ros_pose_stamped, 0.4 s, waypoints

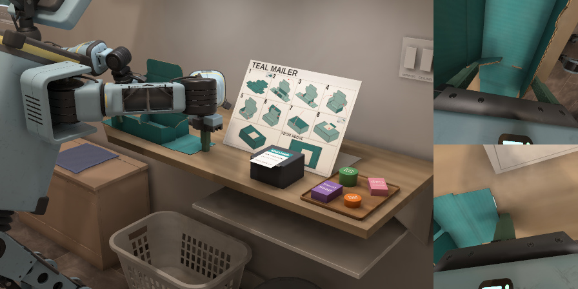R 547 -258 12, -2 1 -100, 1 -100 -1, 0. L 530 99 61, 18 -3 -98, -98 0 -18, 110. Base. Camera -672 -1470 738, 67 64 -38, 68 -73 -2
right_pose: {position: {x: 0.5466, y: -0.2576, z: 0.0125}, orientation: {x: -1.000, y: -0.004, z: 0.008, w: 0.003}}
right_gripper: {position: 0.0000}
left_pose: {position: {x: 0.5299, y: 0.0986, z: 0.0609}, orientation: {x: -0.705, y: 0.703, z: -0.074, w: 0.054}}
left_gripper: {position: 0.1100}
base: {forward: 0.0000, left: 0.0000, turn_left: 0.000}

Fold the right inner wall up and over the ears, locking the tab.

right_pose: {position: {x: 0.5484, y: -0.2503, z: 0.0109}, orientation: {x: -1.000, y: -0.005, z: 0.009, w: 0.003}}
left_pose: {position: {x: 0.5269, y: 0.1013, z: 0.0398}, orientation: {x: -0.706, y: 0.706, z: -0.038, w: 0.030}}
base: {forward: -0.0002, left: -0.0001, turn_left: 0.000}
